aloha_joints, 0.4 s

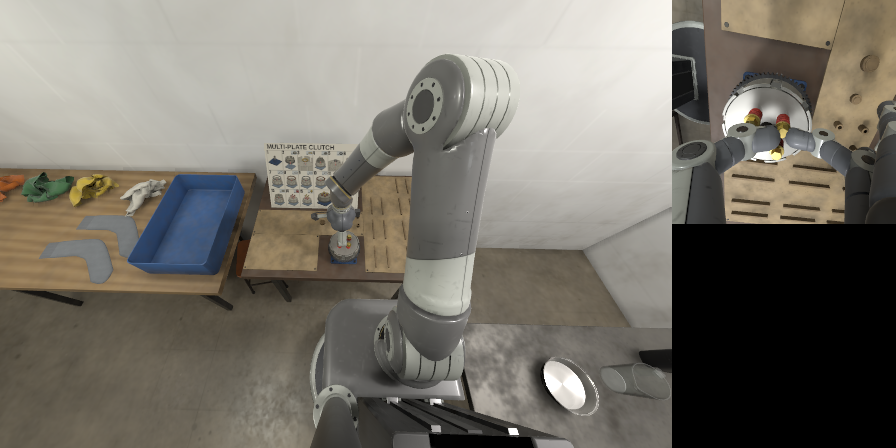R joints 0 31 23 125 -33 33 28, 459 154 112, 0 0 -100, 99 11 0, 4, tips 0 -16 158, 30 106 171, 0 12 160, -30 100 174. Torso joints 845. Camera 10 159 875, 55 1 -84, 3 -100 0
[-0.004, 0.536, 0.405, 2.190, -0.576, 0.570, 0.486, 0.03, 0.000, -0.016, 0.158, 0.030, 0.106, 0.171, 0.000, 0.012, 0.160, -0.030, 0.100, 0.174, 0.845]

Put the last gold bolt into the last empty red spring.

[-0.180, 0.504, 0.208, 2.192, -0.366, 0.541, 1.218, 0.00, 0.000, -0.013, 0.156, 0.030, 0.106, 0.172, 0.000, 0.007, 0.158, -0.030, 0.100, 0.174, 0.844]
